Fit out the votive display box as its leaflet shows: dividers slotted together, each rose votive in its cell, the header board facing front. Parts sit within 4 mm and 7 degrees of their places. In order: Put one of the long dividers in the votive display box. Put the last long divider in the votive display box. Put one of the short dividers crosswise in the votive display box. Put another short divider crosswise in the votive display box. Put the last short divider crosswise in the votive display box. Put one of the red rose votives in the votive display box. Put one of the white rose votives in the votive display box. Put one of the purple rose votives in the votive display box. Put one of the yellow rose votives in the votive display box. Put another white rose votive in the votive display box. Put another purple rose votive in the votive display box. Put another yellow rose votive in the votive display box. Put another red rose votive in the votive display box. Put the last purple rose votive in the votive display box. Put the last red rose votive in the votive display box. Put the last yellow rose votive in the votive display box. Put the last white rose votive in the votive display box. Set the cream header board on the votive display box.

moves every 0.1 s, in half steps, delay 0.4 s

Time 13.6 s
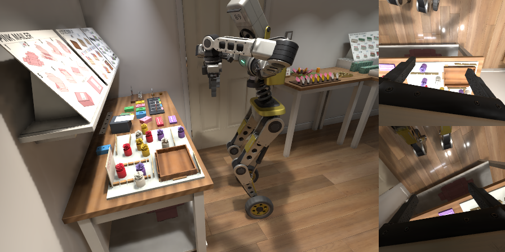C528 R537588550500600500499500400110e520548618 L523577478500600500499500400110e581532437

hold
B500500503
B500500510
B500500520
B500500531
L502500498 B500500541
R500500498 B500500549
B499500557
B499500565
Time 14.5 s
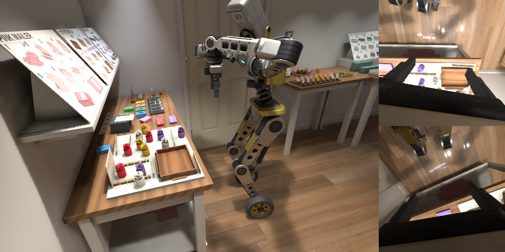C528 R538588547500600500503500400110e519548616 L526577475500600500503500400110e585532436

B500500571
B500500575
L500500498 B500500579
B499500581
B499500582
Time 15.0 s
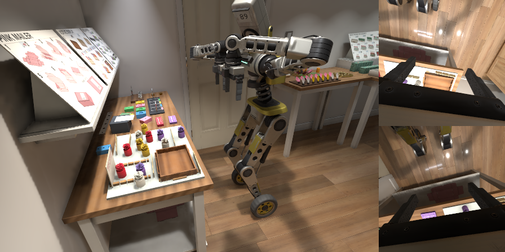C528 R542588533500600500524500403110e510548598 L546577460500600500524500403110e609532434

B500500581
B500500580
R500500500 B500500576
B499500572
L500500502 B499500566
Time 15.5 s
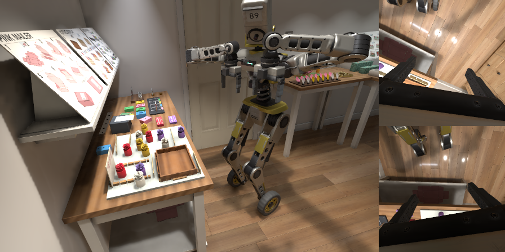C528 R553588516500600500551500414110e504548569 L578577447500600500551501414110e646532440

B500500559
B500500551
L498500500 B500500543
L498500500 B500500533
B500500523
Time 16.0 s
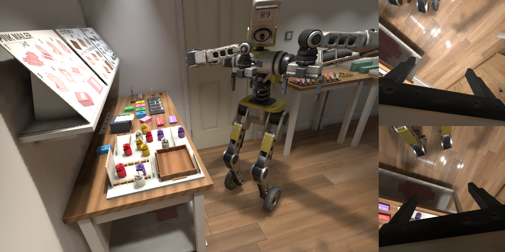C528 R567588503500600500572500431110e505548540 L610577444499600500572501431110e677532456

R498500500 B500500513
R498500502 L498500500 B502500506
B511500506
B524500512
B537500520
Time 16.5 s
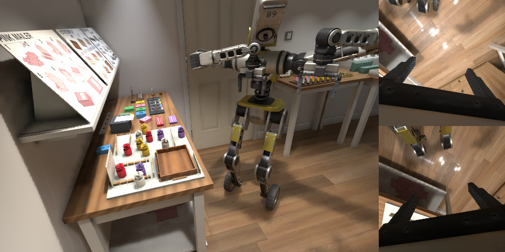C528 R575588498500600500580500440110e509548526 L624577445500600500580501440110e692532467

B548501526
B556502531
B562502534
B564502535
R500500498 B564502534
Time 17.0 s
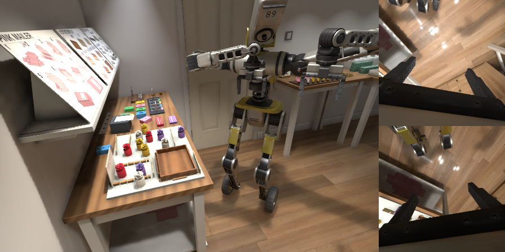C528 R571588488500600500583500444110e505548515 L623577437500600500583500444110e690532464

L502500500 B560502532
R502500500 B553502529
B543501524
B532500518
L498498504 B519500511
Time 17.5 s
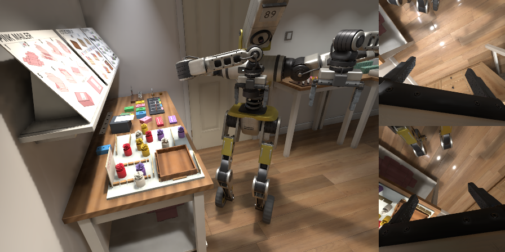C528 R562588456500600500589500455110e494548476 L620577412500600500589500455110e684532448

hold
hold
hold
R498500500
hold
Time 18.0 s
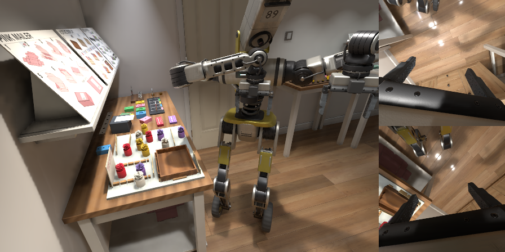C528 R559589438500600500592500461110e490548449 L620577398500600500592500461110e681532437

hold
L502500500
hold
hold
hold
R482508512502496500500e483492510
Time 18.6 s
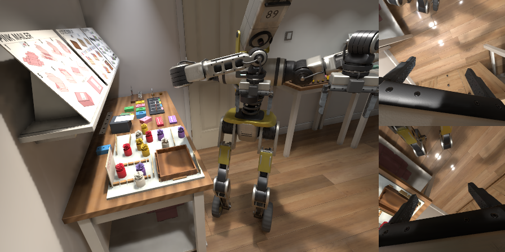C528 R560588439500600500592500461110e490548450 L620577399500600500592500461110e681532437

R461516525506492501460e459488523
R437524538510490501460e439502533
R423530549512486502460
R417536554514484502460
R414536556514484502462
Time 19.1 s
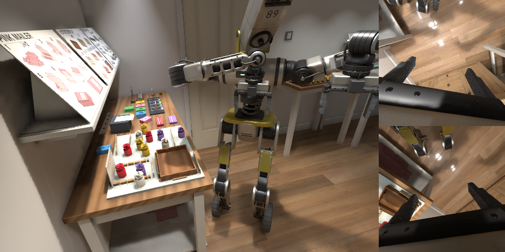C528 R557590440500600501593501463110e488548450 L621577398500600500592501461110e681532437

R414534556514484502500
R414534556514484502500
R414536556514484502500e431516582
R415536554514484502500e438500589
R415534554514484500500
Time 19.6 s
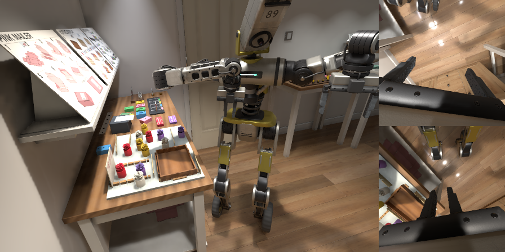C528 R536598454498599512597505476023e470553462 L620577399499600500592501461110e681532437

R414534556514484500500
R412534555514484500500
R415534554514484500500
R415534554514484498500
R414534556514484498500
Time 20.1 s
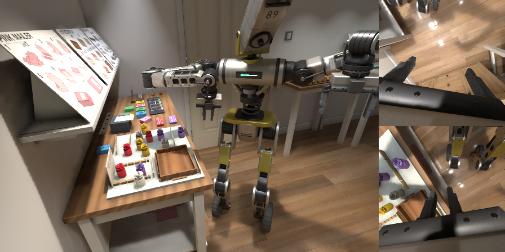C528 R514607469496597524599507491023e453558484 L620577399499600500592501461110e681532437

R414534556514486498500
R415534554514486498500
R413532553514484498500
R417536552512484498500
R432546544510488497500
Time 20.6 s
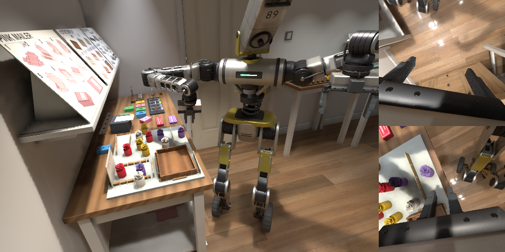C528 R491617483494593535600505506023e445563514 L620577399500600500592501461110e681532437

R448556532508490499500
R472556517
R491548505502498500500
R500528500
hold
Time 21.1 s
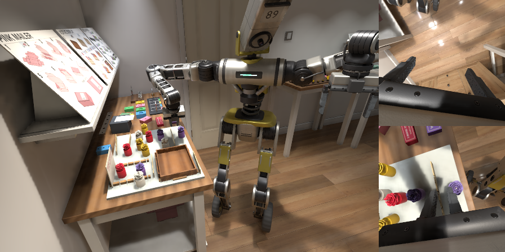C528 R470627497492589545598500518023e448562536 L620577399500600500592500461110e681532437

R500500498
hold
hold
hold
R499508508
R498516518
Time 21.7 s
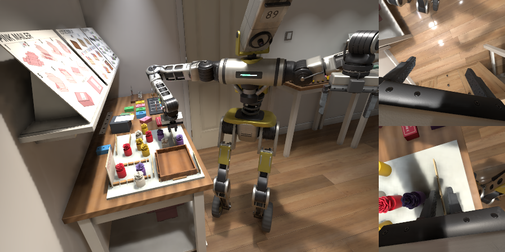C528 R468636498491588546598500520023e448564536 L620577399500600500592500461110e681532437

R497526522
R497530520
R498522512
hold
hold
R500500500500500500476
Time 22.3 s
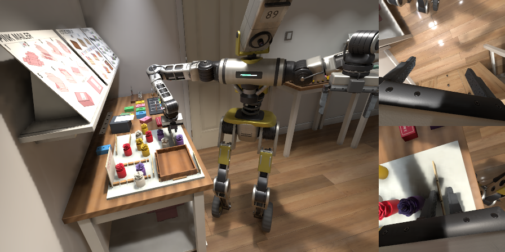C528 R468640501491588546598500520023e449564538 L620577399500600500592500461110e681532437

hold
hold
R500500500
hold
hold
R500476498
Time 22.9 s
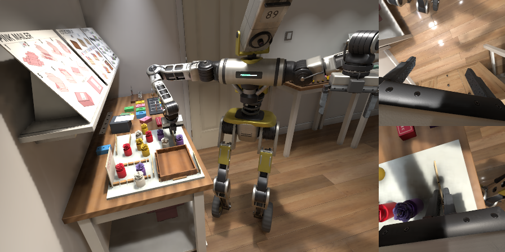C528 R467642502491588546598500520002e449564539 L620577399500600500592500461110e681532437

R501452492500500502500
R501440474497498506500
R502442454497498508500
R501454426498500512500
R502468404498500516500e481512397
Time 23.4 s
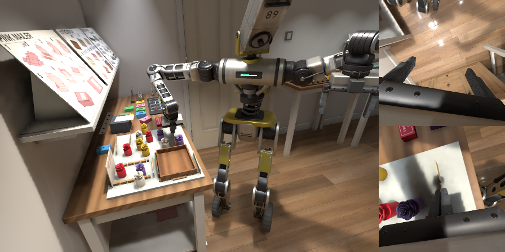C528 R467638502491588546598500520002e449563539 L620577399500600500592500461110e681532437

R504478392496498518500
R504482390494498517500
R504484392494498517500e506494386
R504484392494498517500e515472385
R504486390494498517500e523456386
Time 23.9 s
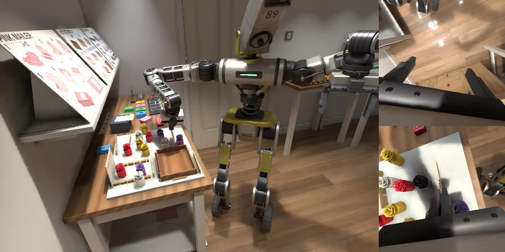C528 R468626484481588544597511521002e446565526 L620577399500600500592500461110e681532437

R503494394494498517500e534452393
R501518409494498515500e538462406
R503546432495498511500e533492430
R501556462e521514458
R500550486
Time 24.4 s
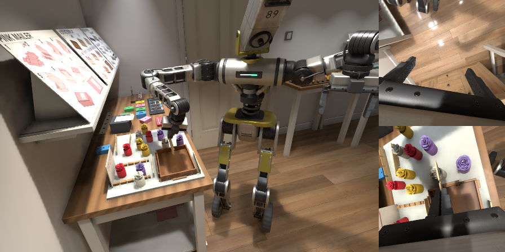C528 R469622455466586539594527521002e448561496 L620577399500600500592500461110e681532437

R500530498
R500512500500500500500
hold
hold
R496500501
